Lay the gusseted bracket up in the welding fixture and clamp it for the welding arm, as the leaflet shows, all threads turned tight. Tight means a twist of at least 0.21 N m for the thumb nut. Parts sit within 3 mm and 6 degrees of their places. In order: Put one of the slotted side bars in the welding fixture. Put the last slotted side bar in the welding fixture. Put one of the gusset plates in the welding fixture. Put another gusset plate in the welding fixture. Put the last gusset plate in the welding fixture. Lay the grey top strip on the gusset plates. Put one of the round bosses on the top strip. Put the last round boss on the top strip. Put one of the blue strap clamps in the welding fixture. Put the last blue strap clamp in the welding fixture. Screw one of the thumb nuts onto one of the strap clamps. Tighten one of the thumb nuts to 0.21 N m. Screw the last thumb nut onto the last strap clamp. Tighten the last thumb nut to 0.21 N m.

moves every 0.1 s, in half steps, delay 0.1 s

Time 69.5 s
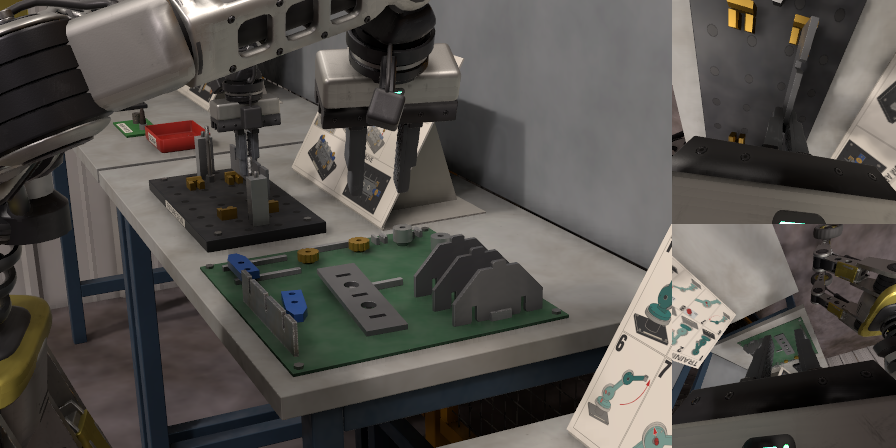C520 R506577479493592540401499484030e449541422 L458636706500600500593500538006e399563670

L499500502
L501502503
L499504502
L500506500
L500508500
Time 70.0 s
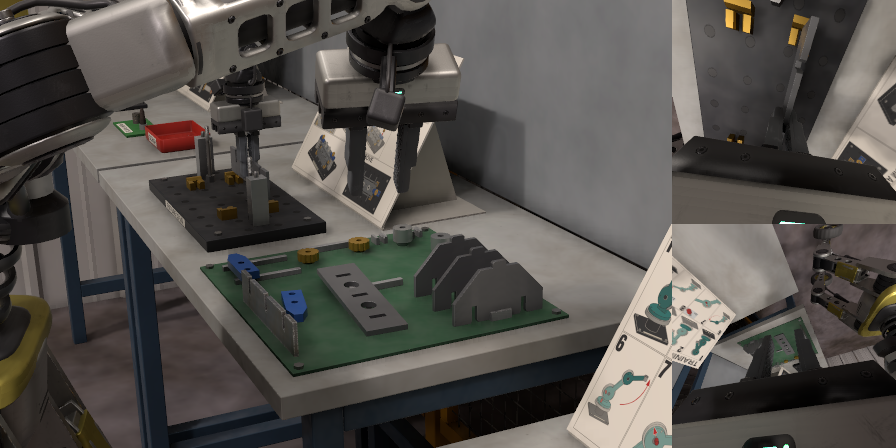C520 R506577479493592540401499484030e449541422 L458638706500600500593500538006e399563670

L500510500
L500508500
L500508500
L500508500
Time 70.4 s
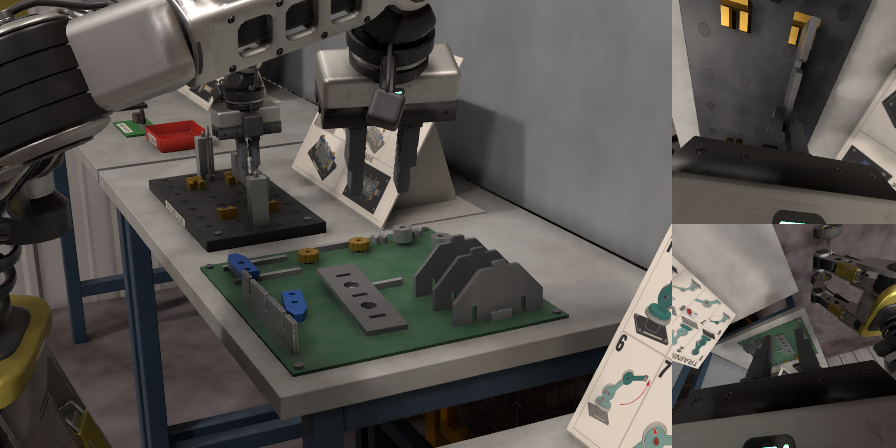C520 R506577479493592540401499484030e449541422 L458640707500600500593500538006e400563670

L501508498
L501508498
L500506500
L500502500
